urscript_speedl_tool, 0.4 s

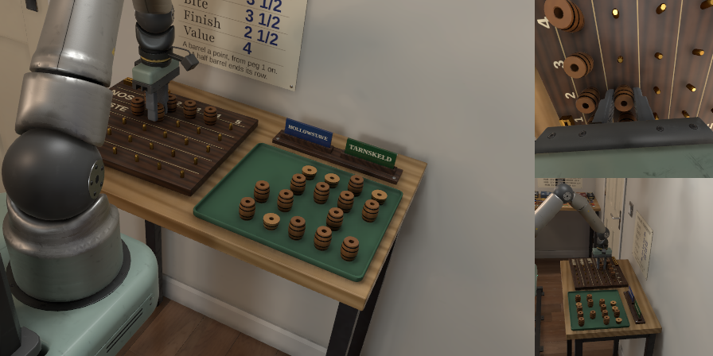R -186 622 1067, 0 100 0, -41 0 -91, 28. Base. Camera 1526, 6 59 81, 100 -9 0

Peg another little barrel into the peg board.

speedl(in_tool([-0.001, -0.001, 0.002, -0.02, -0.01, 0.00]), a=5)
rq_move(163)
set_base([0.000, 0.000, 0.000])
